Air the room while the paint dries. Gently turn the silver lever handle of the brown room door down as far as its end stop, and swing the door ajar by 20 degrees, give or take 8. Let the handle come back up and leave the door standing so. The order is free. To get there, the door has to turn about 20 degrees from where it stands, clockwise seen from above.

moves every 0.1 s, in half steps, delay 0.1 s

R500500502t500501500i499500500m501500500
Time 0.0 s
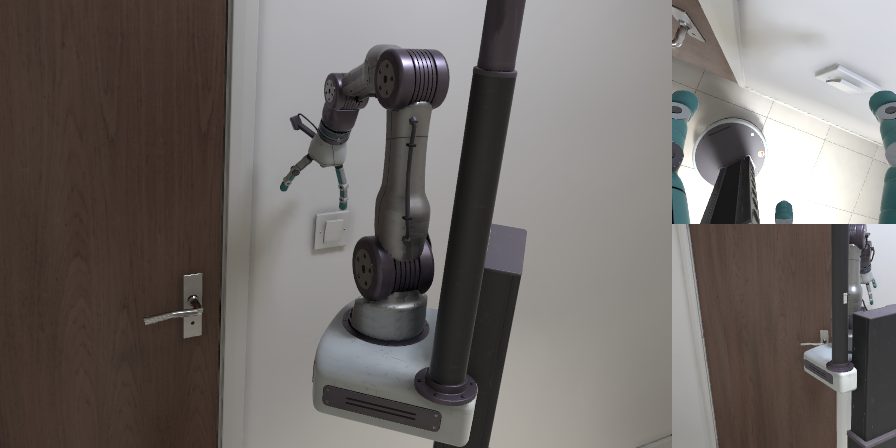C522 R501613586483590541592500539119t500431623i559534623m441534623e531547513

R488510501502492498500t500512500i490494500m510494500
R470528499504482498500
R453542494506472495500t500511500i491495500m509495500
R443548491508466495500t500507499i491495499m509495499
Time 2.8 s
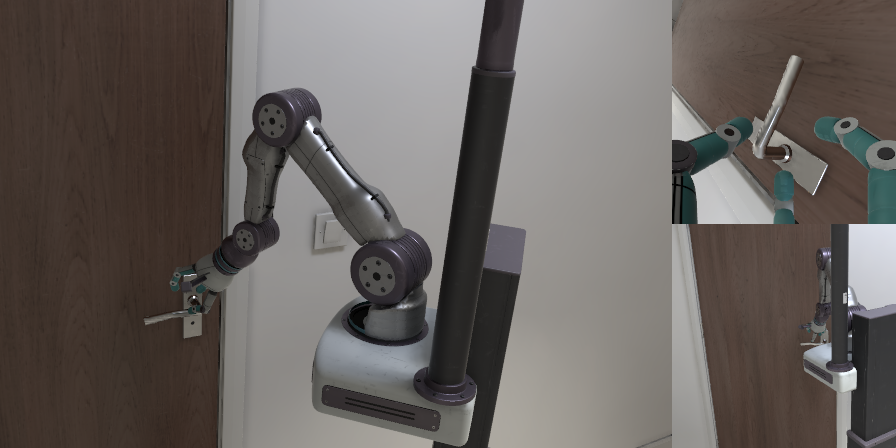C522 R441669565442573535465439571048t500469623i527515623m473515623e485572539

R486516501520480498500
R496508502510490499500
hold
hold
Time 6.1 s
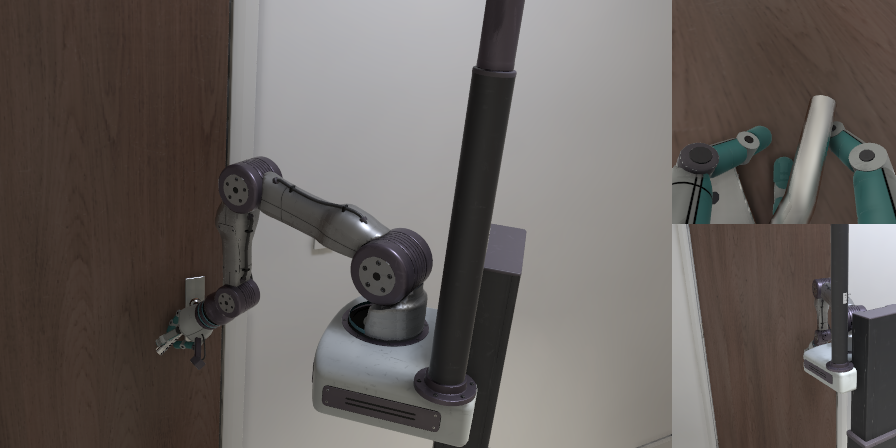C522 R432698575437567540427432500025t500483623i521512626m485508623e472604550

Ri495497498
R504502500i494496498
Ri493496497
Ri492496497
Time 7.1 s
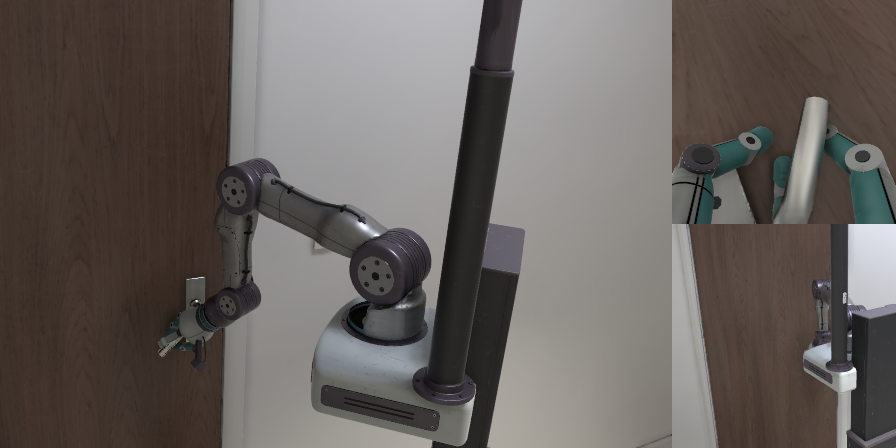C522 R432698573437567539427431500018t500484623i514508623m486508623e471603548

R510484453488502505500
R509484451481508508500
R508486455475516508500i498499498
R506486461469520511500i498499499
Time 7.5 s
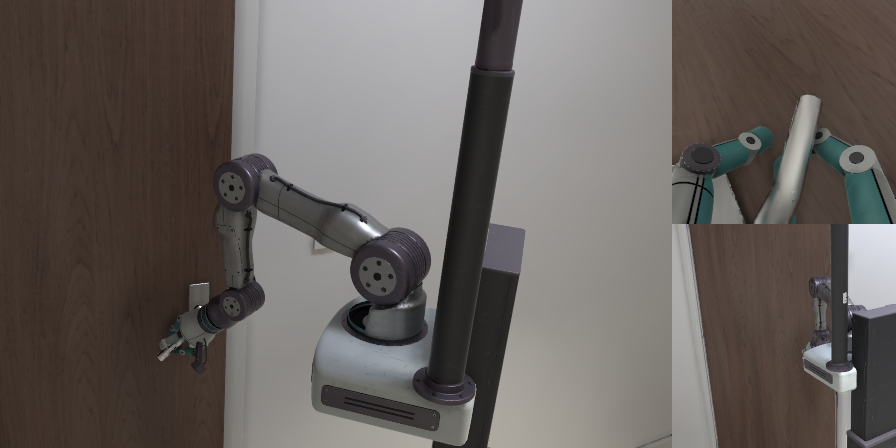C522 R433695564435568535430429509016t500484623i511506622m486508623e470600544

R503488466469522511500i499500499
R501488468469524511500
R499488468469524511500i501500500
R499488468469524511500i501501501
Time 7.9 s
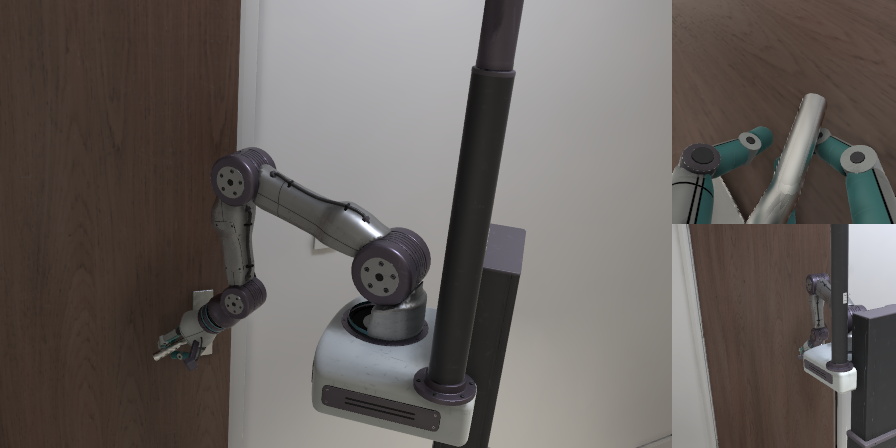C522 R434693558436570531440428535016t500484623i511506621m486508623e469596540

R499486470469524509500i502501501
R503484468469524509500i502501501
R505482465469524509500i502501501
R508482459469524507500
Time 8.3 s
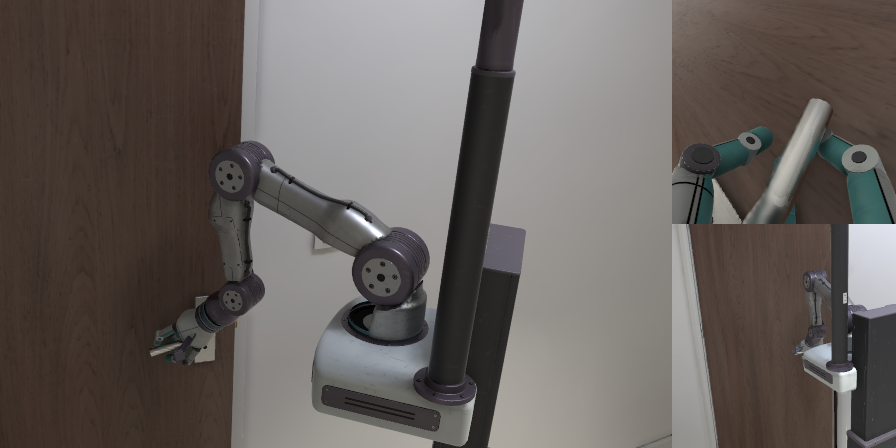C522 R434690551436572527452435559018t500484623i513507622m486508623e469592536

R510482453469522507500
R511484445468520505500i501501501
R512486437468518505500
R514490430470516505500
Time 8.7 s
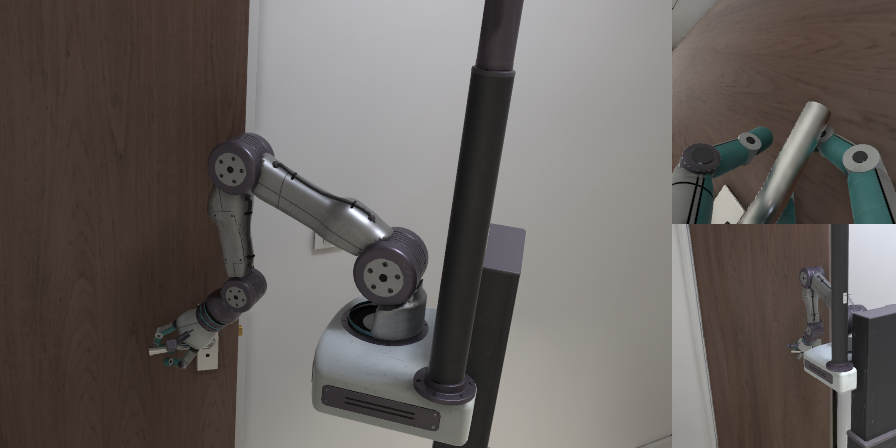C522 R436687541437575520466449579019t500484623i514508623m486508623e469588530

R512494431472512505500
R510498435474510502500
R509500441478508502500
R507500451480508502500i500500499
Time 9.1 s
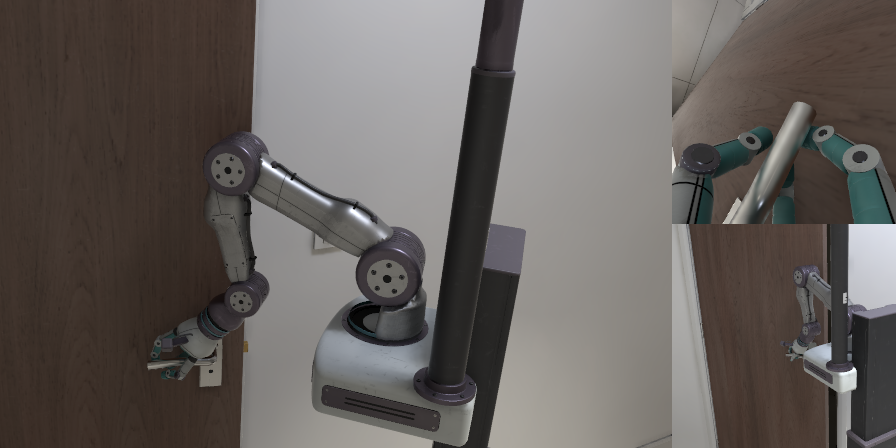C522 R438686530436576513474463589019t500484623i514508624m486508623e468587524

R506500459484506501500
R503500468486504501500
R502500476490504501500
R503500486
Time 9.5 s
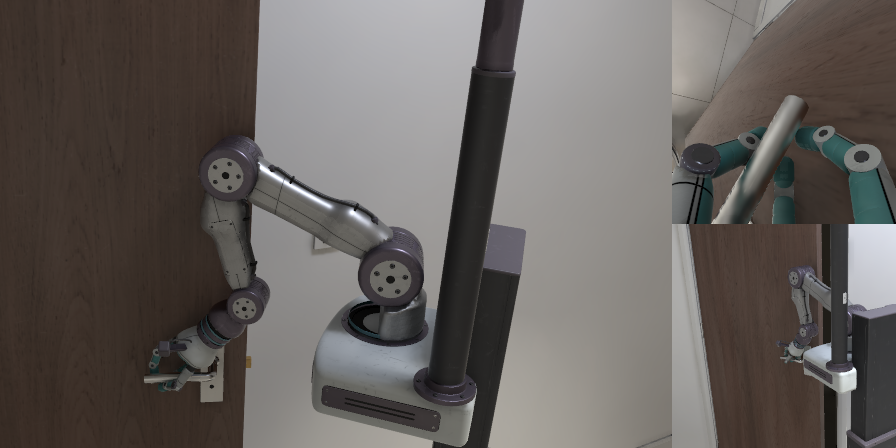C522 R439686521436576507478473594019t500483623i514508623m486508623e467587518

hold
R502498500498500500500t500502500
hold
Rt500502500
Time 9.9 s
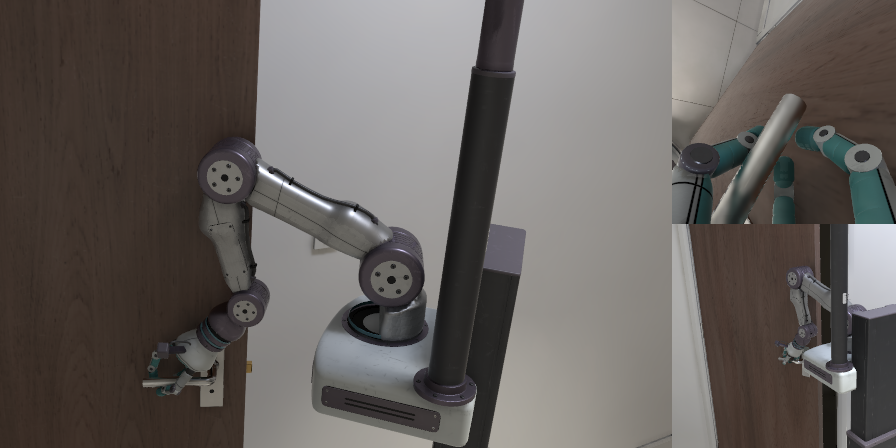C522 R439686519436577506480476595019t500483623i514508623m486508623e467587516

Rt500496499i504503500m495503500
Rt500495499
Rt500495499
Rm498501500
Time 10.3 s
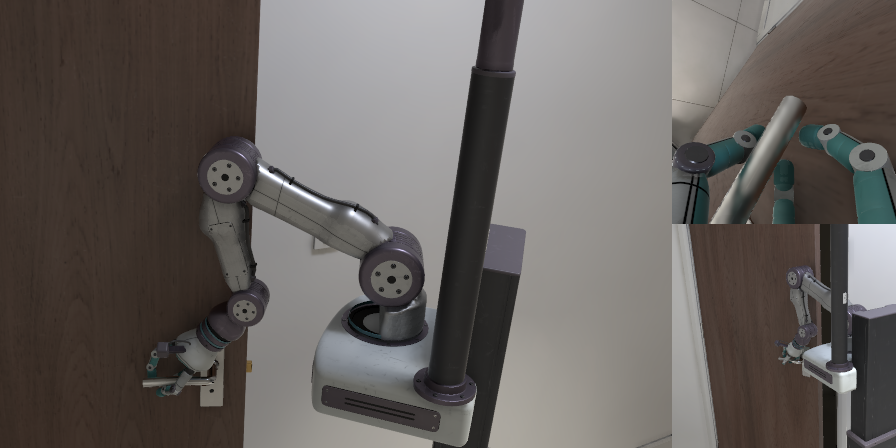C522 R439686519436576506480476595027t500480623i517510623m482510623e467587516

R502498502t500494500i506503500m495503500
R502484498500498498500t500494500i506503500m494503500
R503468494
R505448487500496498500
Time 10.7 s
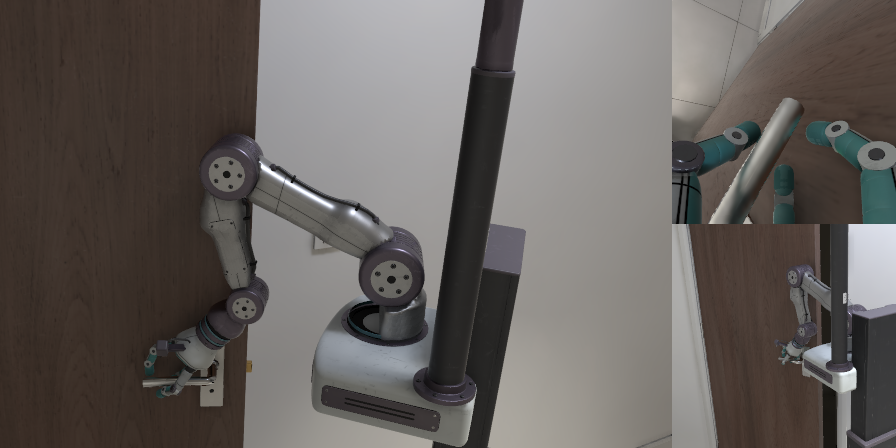C522 R439683518437577505478476595040t500473623i523513623m477513623e469583516

R506432479500492498500t500494500i506503500m495503500
R508422461499486494500t500483500i515509500m485509500
R511422443499482490500t500478500i519511500m481511500
R513432424499476492500t500483500
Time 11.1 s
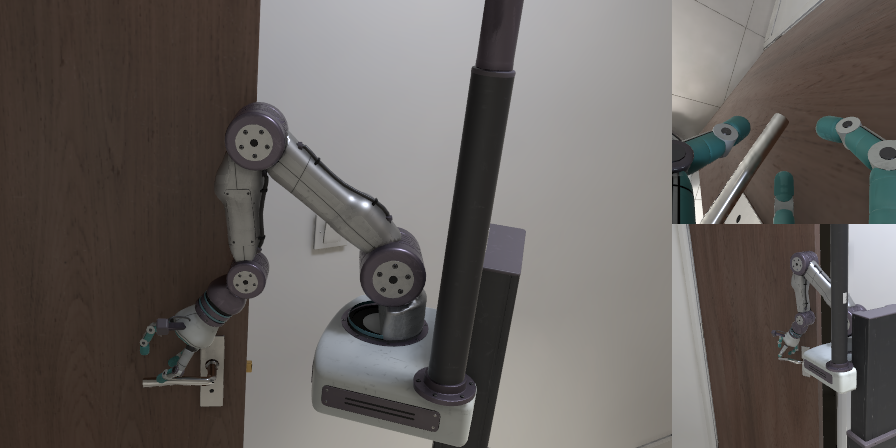C522 R440671512438579501472477593059t500463623i531518623m469518624e477572512

R514442412500472496500
R515454404500468498500
R513464404498470500500
R512474418498474500500
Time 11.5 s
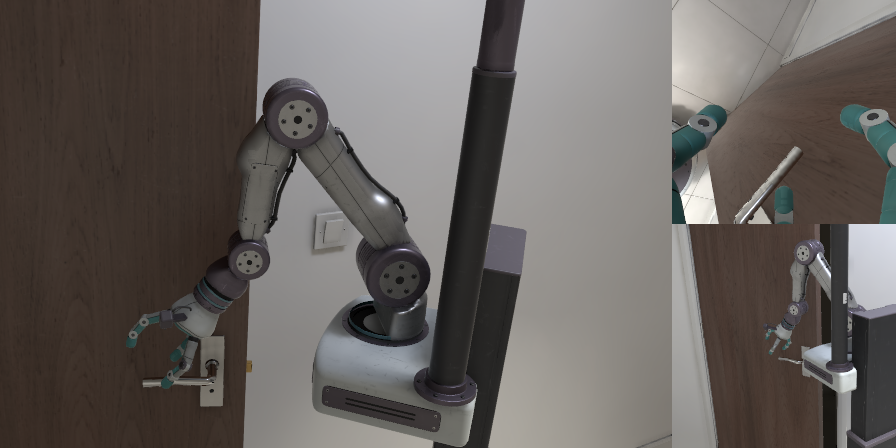C522 R443659492442581488452477585086t500450623i543525623m457525623e492559502

R510480437498480500500
R507488463500488500500
hold
hold
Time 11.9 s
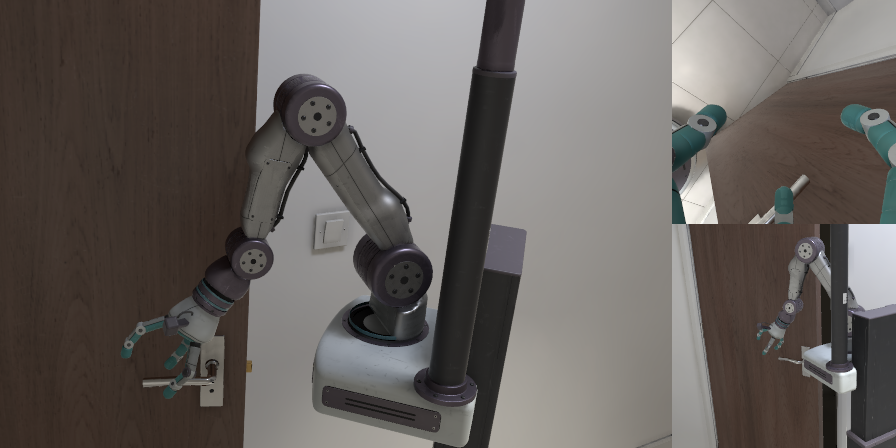C522 R445657484443581483444477580086t500450623i543525623m457525623e495558500

R500500500
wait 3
R500500504
hold
R498500504
hold
